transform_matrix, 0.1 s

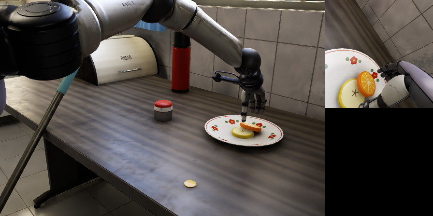R 454 -615 816, 0 0 -100, 79 -61 0, 72, tips 12 -3 104, 18 82 105, 3 82 106, -10 82 102. Camera -427 -320 1156, 94 -4 -34, -4 -100 1
matrix: 0.610 0.793 0.000 0.454 0.793 -0.610 0.000 -0.615 0.000 0.000 -1.000 0.816; gripper: 0.072; thumb: 0.012 -0.003 0.104; index: 0.018 0.082 0.105; middle: 0.003 0.082 0.106; ring: -0.010 0.082 0.102

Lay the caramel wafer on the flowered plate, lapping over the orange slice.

matrix: 0.609 0.793 -0.002 0.452 0.793 -0.609 0.000 -0.612 -0.001 -0.002 -1.000 0.817; gripper: 0.073; thumb: 0.012 -0.004 0.104
